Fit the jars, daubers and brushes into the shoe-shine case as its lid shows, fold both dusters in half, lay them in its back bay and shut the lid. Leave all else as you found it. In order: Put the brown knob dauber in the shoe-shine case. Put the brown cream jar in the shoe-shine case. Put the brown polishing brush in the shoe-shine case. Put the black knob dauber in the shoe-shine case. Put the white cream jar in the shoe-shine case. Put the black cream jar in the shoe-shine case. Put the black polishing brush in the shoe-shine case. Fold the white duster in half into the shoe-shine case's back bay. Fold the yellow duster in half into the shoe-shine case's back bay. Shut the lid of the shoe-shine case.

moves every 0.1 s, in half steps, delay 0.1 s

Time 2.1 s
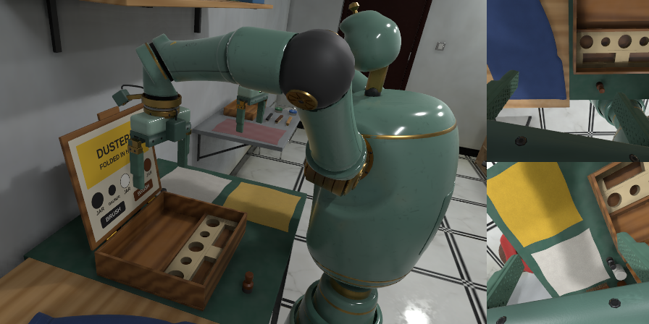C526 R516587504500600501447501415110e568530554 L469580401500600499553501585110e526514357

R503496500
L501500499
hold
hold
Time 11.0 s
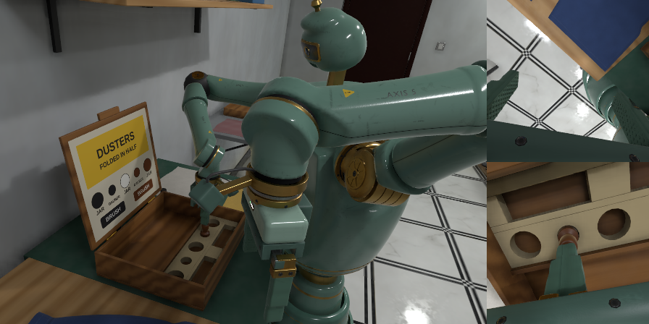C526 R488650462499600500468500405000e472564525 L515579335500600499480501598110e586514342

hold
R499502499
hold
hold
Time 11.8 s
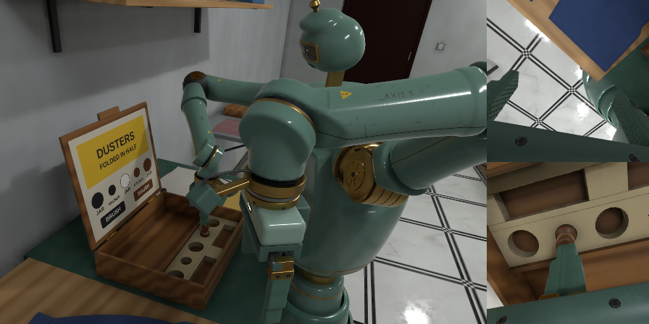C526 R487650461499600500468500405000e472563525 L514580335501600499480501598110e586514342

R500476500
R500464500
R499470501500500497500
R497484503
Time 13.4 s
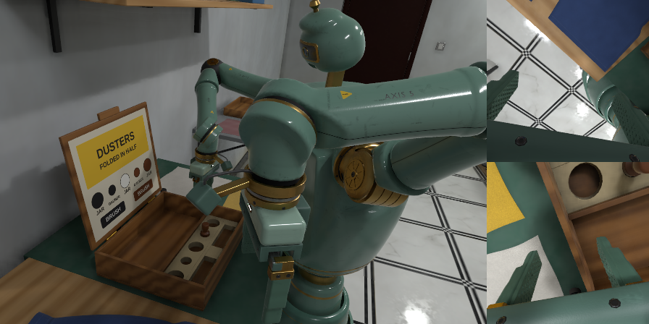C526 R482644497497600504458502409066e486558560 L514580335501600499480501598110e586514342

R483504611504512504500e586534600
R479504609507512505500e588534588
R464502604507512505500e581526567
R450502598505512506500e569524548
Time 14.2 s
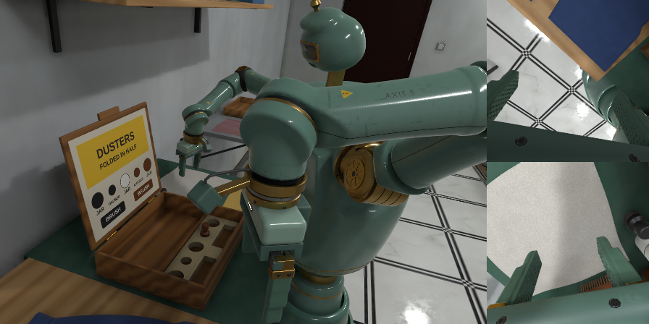C526 R464646534492599510443503418066e510566583 L515580335501600499480501598110e586514342

R397500540505510506500
R394500535502510506500
R393500530502512506500
R392500520504512507500
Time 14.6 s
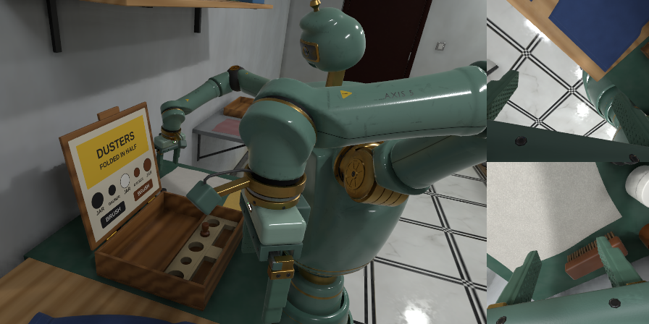C526 R442646543490599513437503422066e503566578 L514580335501600499480501598110e586514342

R394502498505512509500
R397502474504512510500
R411500445502512509500
R430500423502512509500
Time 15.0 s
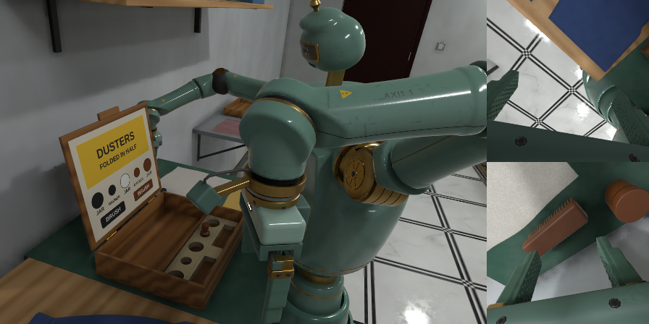C526 R420647541486598516430502429066e490567566 L514580335501600499480501598110e586514342

R450502419504510507500
R468500427502508506500
R483500454
hold
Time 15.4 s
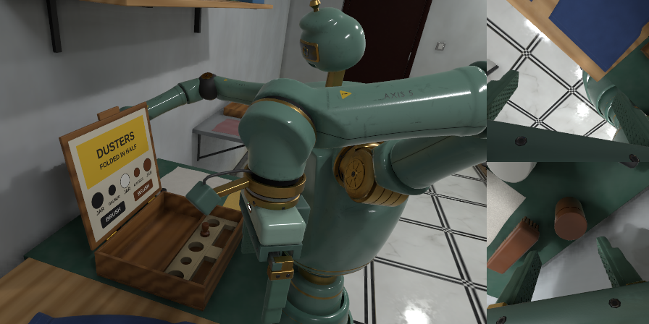C526 R411647525484597519425501434066e479569550 L514580335501600499480501598110e586514342

hold
hold
hold
hold
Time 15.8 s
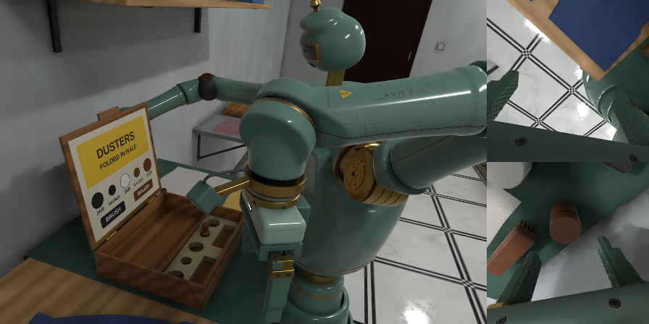C526 R410647525483597519425500434066e479569549 L514580335501600499480501598110e586514342

R501526501
R501554501
R501564501
R500556500
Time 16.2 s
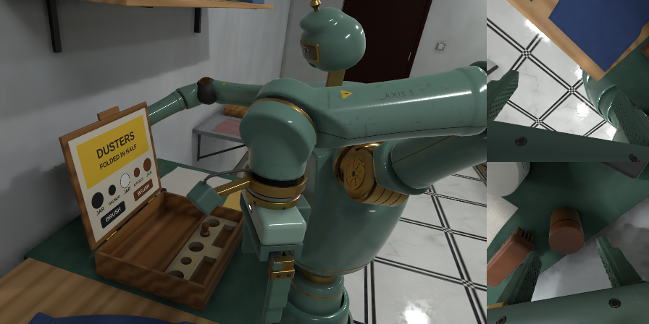C526 R411657525484597519425500434066e478574547 L514580335501600499480501598110e586514342

R500534500
R500516500501500501460
R500506500501500501460
R501502501500500500460
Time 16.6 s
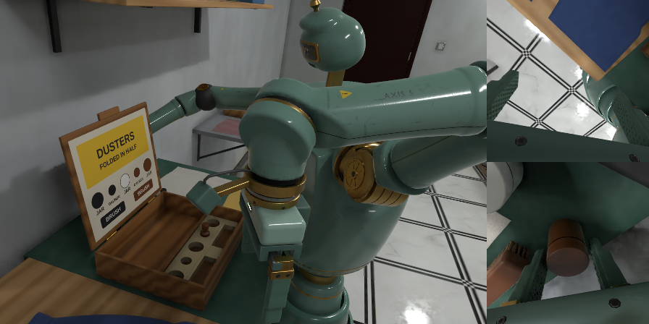C526 R410662525483597520425500434041e478577545 L514580335501600499480501598110e586514342

R501502501499500501490
R501500501499500501490
R501486501500500500490
R500468500
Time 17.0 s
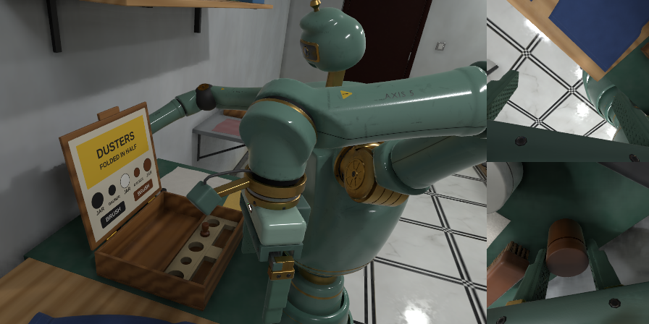C526 R411661525483597519425500434041e478577546 L514580335501600499480501598110e586514342

R500442497
R503432500
R501452501
R501484501
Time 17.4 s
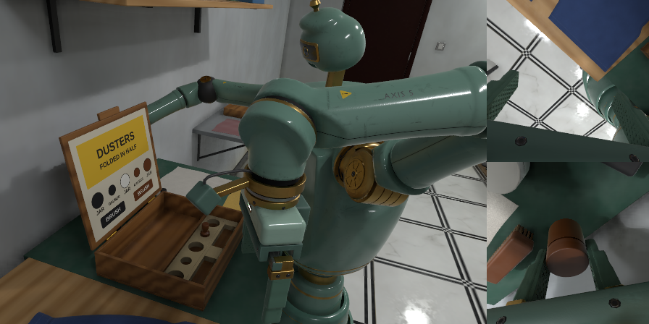C526 R410650525483597519425500434041e479571548 L514580335501600499480501598110e586514342

R500498500
hold
hold
hold
R500496500
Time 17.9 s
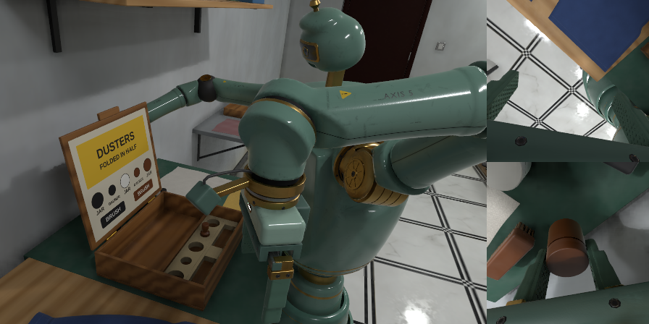C526 R411649525483597519425500434041e479570549 L514580335501600499480501598110e586514342

R501496501
hold
hold
hold
R504466507
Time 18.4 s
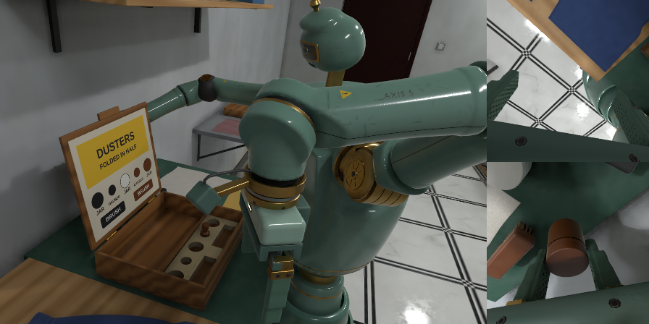C526 R411649525483597519425500434041e479570549 L514580335501600499480501598110e586514342

R509436522500502500500
R519432552499506499500
R533452580499510499500
R551474588499514499500
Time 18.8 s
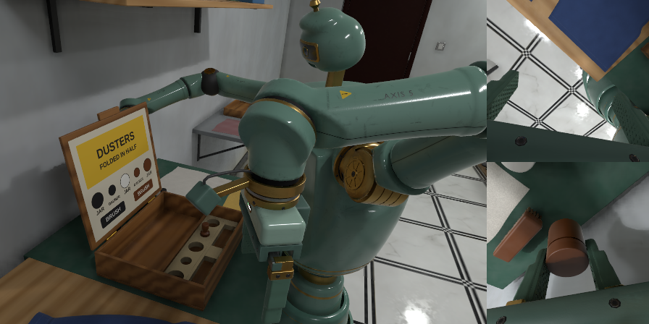C526 R413638533484597519423500436041e484563559 L514580334501600499480501598110e586514342

R570492577500514500500
R592498544500514500500e560488567
R608498511500516497500
R613498486500514497500
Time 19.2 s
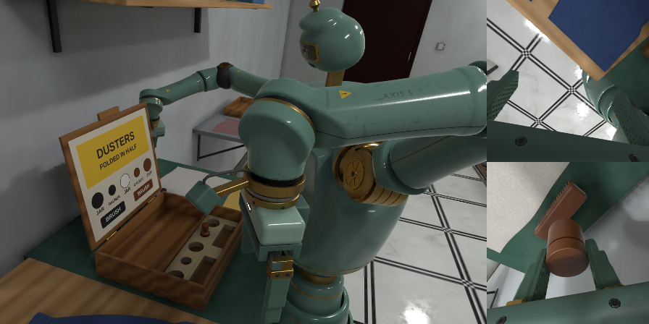C526 R427636545485597520418499443041e494562571 L514580335501600499480501598110e586514342

R609498473500512497500
R608500466500512497500
R609500463500512497500
R606500457501514499500
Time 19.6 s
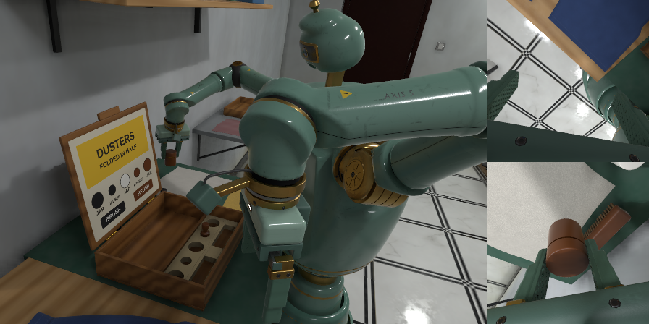C526 R450636541487597521413500451041e505562579 L514580335501600499480501598110e586514342

R602500450500514500500
R593500436499514499500
R583500424500512497500
R569500412500512497500
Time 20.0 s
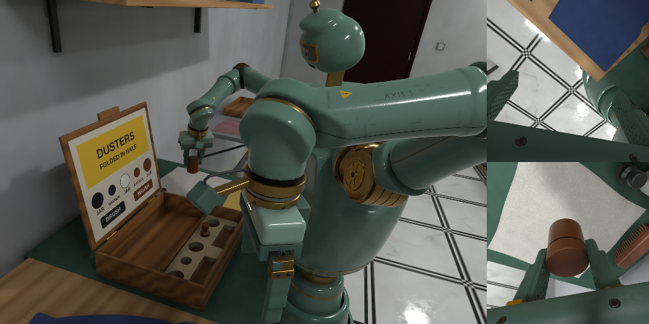C526 R471636530489597522408499460041e507563581 L515580335501600499480501598110e586514342

R558498403500512497500
R546498395499512499500
R538500392500512500500
R534502390500512500500
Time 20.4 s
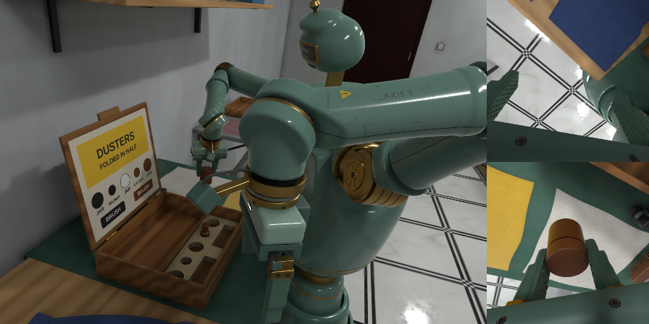C526 R484636510492597524405500468041e490562567 L514580335501600499480501598110e586514342

R531504390499512499500
R529512400499512499500
R525524411500510500500
R520540435500506500500
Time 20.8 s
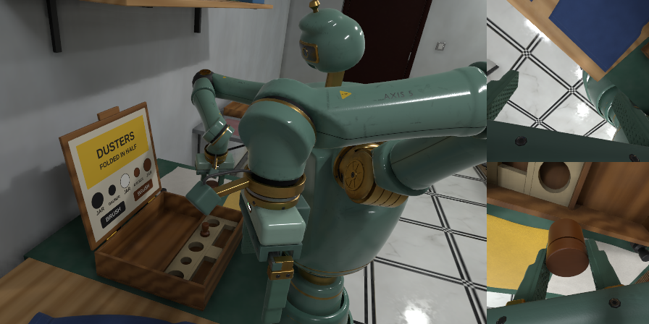C526 R490638488494597525403500477041e476566542 L514580335501600499480501598110e586514342

R514546458497504500500
R507532481
hold
hold
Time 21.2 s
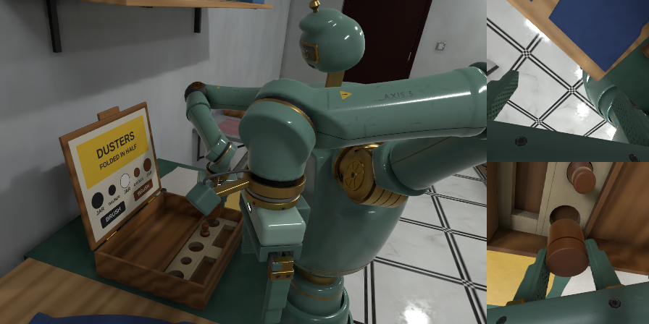C526 R493646478495597525402500480041e473573530 L514580335501600499480501598110e586514342

hold
R500516500
R501532501
R501536501
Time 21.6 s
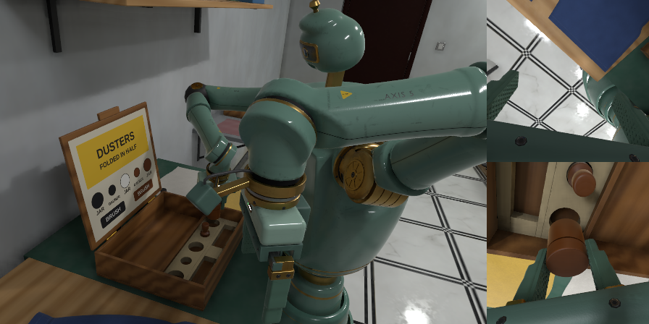C526 R493647478495597525402500480041e473574530 L514580335501600499480501598110e586514342

R501530499
R501528499
R500526500
R501516501
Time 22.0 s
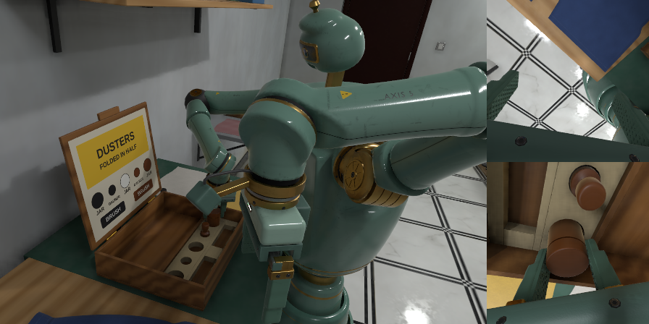C526 R493655478495597525402500480041e473580529 L514580335501600499480501598110e586514342

hold
hold
hold
R500498500500500500514
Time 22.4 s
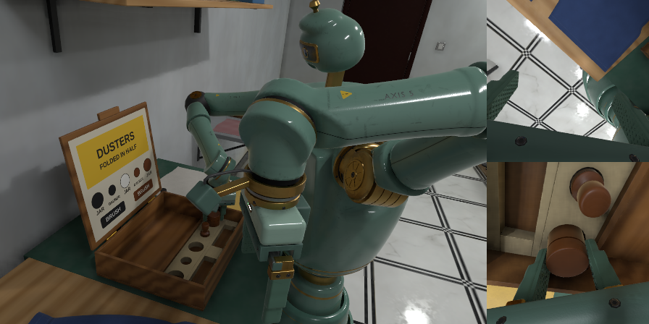C526 R493657478495597525402500480041e473580529 L514580335501600499480501598110e586514342

R500496500500500500510
hold
R500490500
R500466500
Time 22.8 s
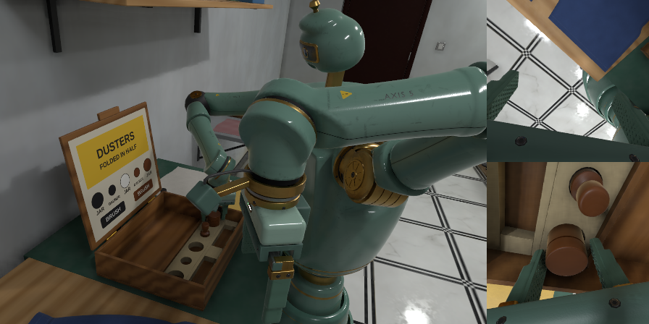C526 R493656478495597525402500480051e473580529 L514580335501600499480501598110e586514342

R501444507500502500500
R493448538496510501500
R486464574490518501500
R480484595486522502500
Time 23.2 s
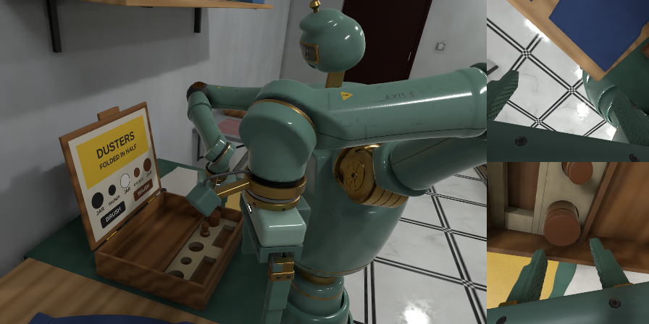C526 R492646483496597523401499485051e474574535 L514580334501600499480501598110e586514342

R480496601486524502507
R480502601486526502500
R480504601487524501500
R475506602487524501500
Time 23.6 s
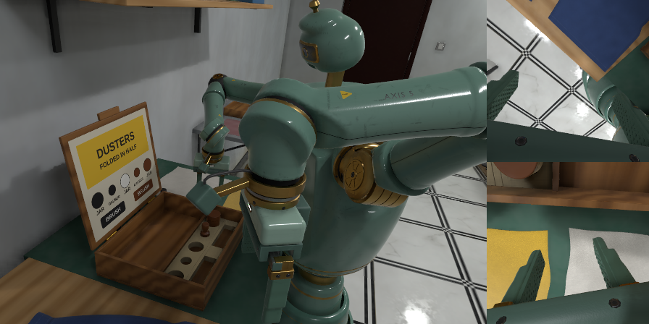C526 R487646504498599512400497503058e489572565 L514580335501600499480501598110e586514342

R468506600487524501500
R455506594490522501500
R441506584492520499500
R423504570493516498500
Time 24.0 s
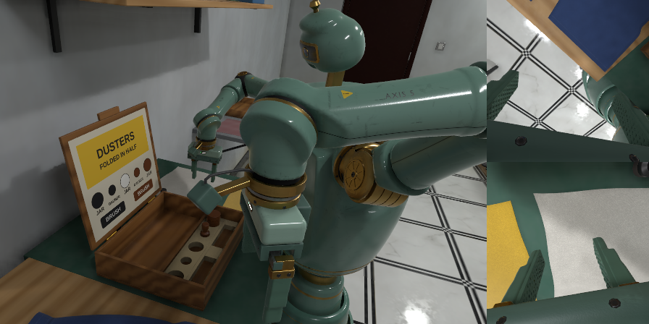C526 R479647525499600503402499520058e511571584 L515580335500600499480501598110e586514342

R412504557494510500500
R403504541499506501500
R396504528e447494470
R392504520
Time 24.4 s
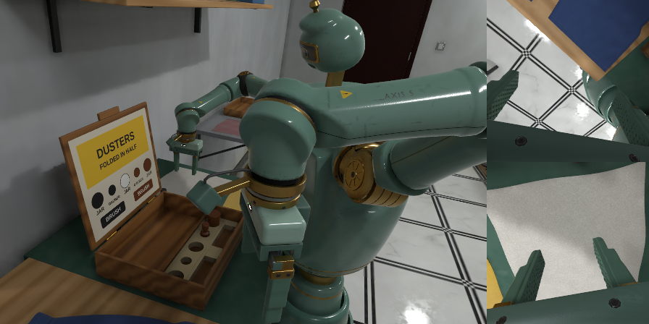C526 R460648536501600500404501527058e512571584 L514580335501600499480501598110e586514342

R393504518
R393504515499500501500
R394502513
R407502513
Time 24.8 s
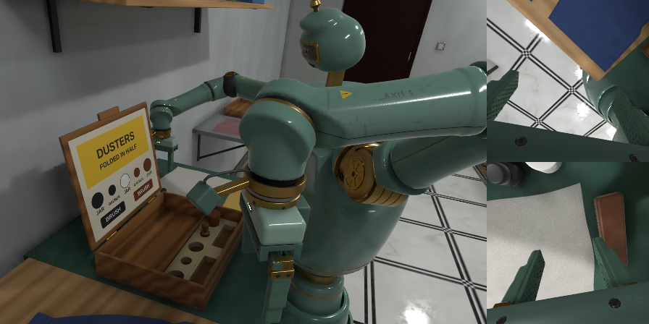C526 R437649541501600499404501527058e499571575 L514580335501600499480501598110e586514342

R426502510
R456502504
hold
hold
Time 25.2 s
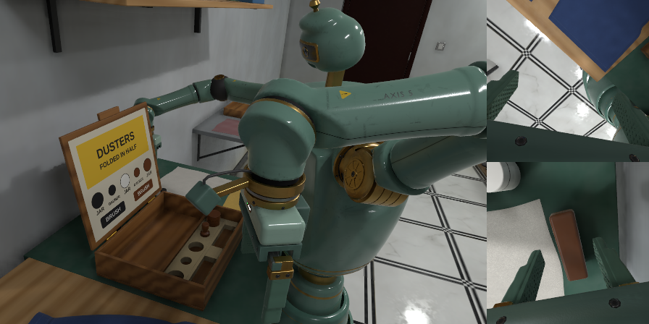C526 R424650543501600499404501527058e490573566 L514580335501600499480501598110e586514342

hold
hold
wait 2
R499500499
hold
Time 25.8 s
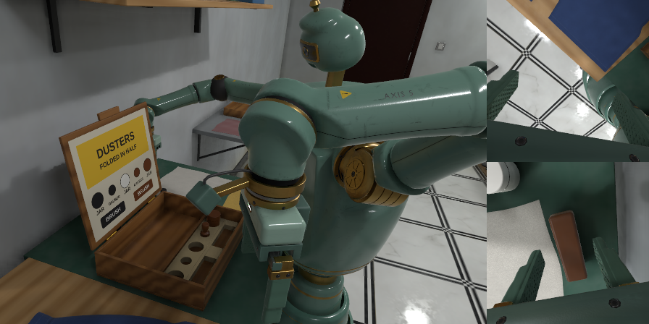C526 R424650542500600499404500527058e490573565 L514580335501600499480501598110e586514342

hold
hold
R507520517
R511544530
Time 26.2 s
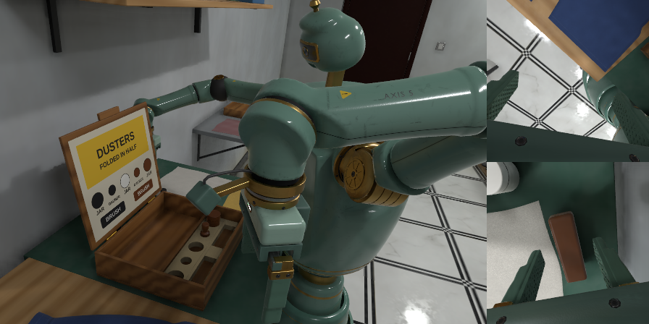C526 R424650542500600499404500527058e489573565 L514580335501600499480501598110e586514342

R511554528
R508550515
R504534507
R501514501501498501460
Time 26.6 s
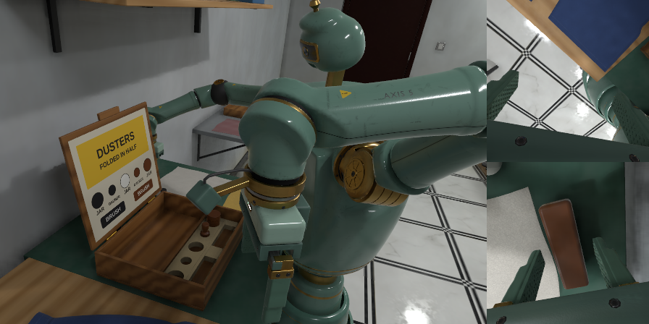C526 R426662547500600499404501527058e490579565 L514580335501600499480501598110e586514342

R500504500501500501460
R500502500500500500463
hold
R500500500
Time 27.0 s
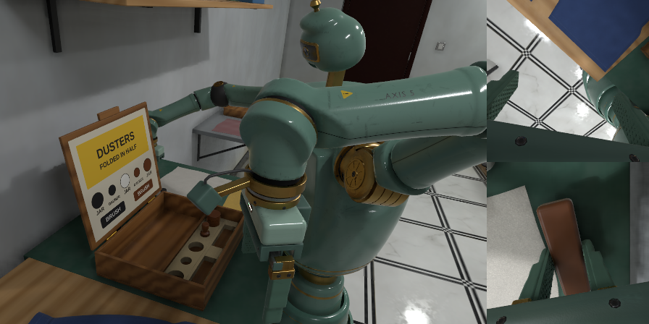C526 R426662547500600499404500527033e490579565 L515580335501600499480501598110e586514342

R500488500
R501470501
R501444501
R501432499
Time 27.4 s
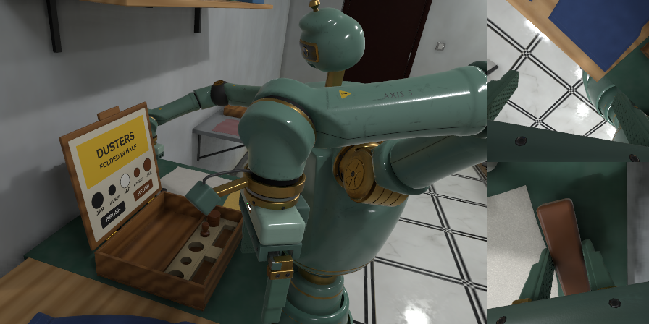C526 R426658548500600500404500527033e491576567 L514580335501600499480501598110e586514342

R501452499
hold
hold
hold
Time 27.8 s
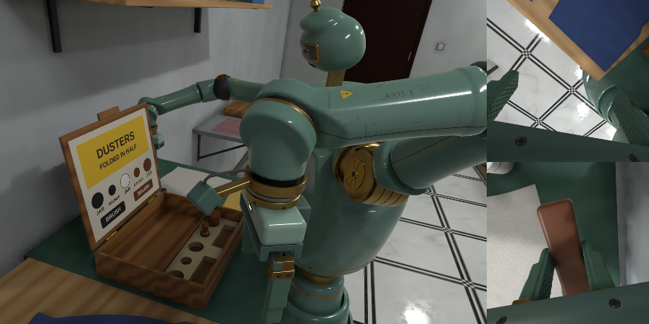C526 R426650548500600500404500527033e492573568 L514580335501600499480501598110e586514342

R512466495
R526436490
R556434482
R584452474
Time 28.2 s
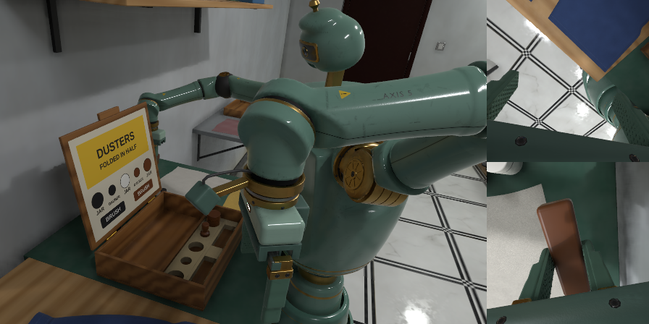C526 R428644547500600500404500527033e494570571 L514580335501600499480501598110e586514342

R600472468499502499500
R606486463
R606496457500502497500
R604500451
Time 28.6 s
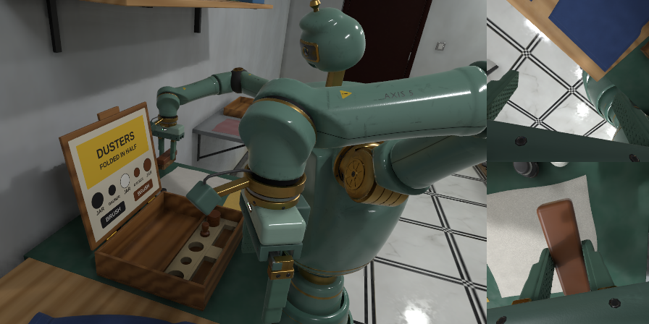C526 R450637539499600499404499528033e509568582 L514580335501600499480501598110e586514342

R597500441
R589500429499502499500e505496503
R579500420
R571498411
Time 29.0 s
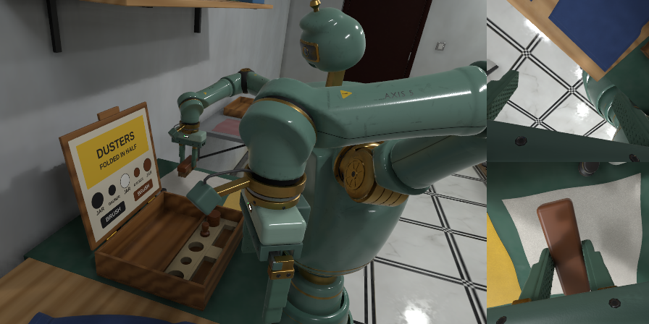C526 R468637528499600500404499529033e512568584 L514580335501600499480501598110e586514342

R560498404499502499500
R553500400
R552500398
R550500397e417506418
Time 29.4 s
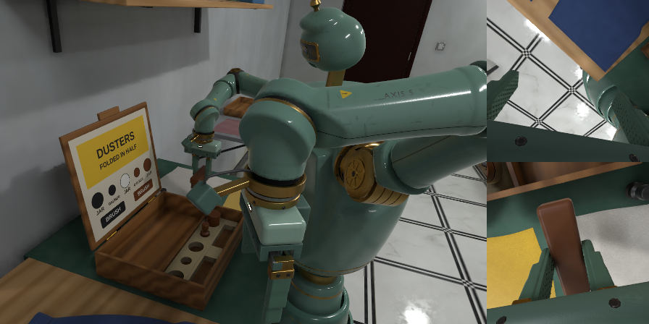C526 R481637508500600500405500530033e501568577 L514580335501600499480501598110e586513342

R549498398500502500500e417504406
R550498397
R550500397499502499500
R547504397
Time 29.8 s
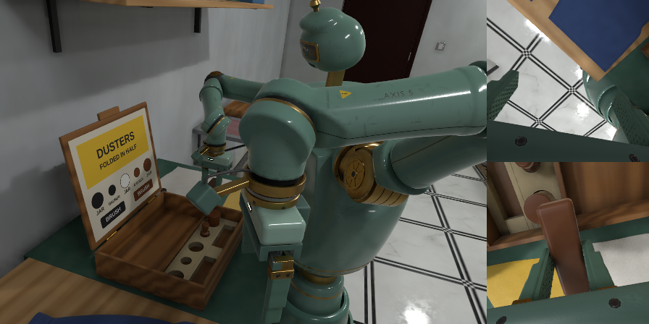C526 R491637486499600501405499531033e483570557 L514580335501600499480501598110e586514342

R544514405
R541526416
R529542439
R518548466
